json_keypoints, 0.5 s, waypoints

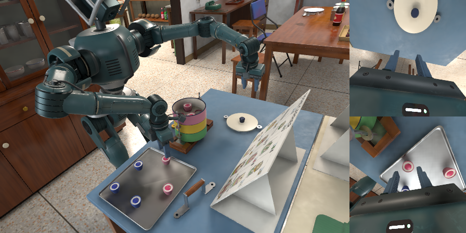R 433 -149 72, -1 0 -100, 91 -42 0, 47. L 582 312 163, 0 26 -97, -100 -1 0, 44. Base. Camera 899 -582 667, -55 61 -57, 79 61 -11
{"right": {"points": [433.9, -148.4, 192.3, 402.9, -134.9, 72.4, 463.7, -162.7, 72.2]}, "left": {"points": [582.1, 281.1, 279.1, 550.0, 311.5, 163.0, 614.3, 311.9, 163.2]}, "base": [0.0, 0.0, 0.000]}

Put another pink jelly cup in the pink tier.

{"right": {"points": [432.9, -149.7, 153.4, 402.6, -134.8, 33.5, 463.2, -163.0, 33.3]}, "left": {"points": [582.1, 280.9, 279.3, 550.0, 311.4, 163.2, 614.3, 311.8, 163.3]}, "base": [0.1, 0.0, 0.000]}
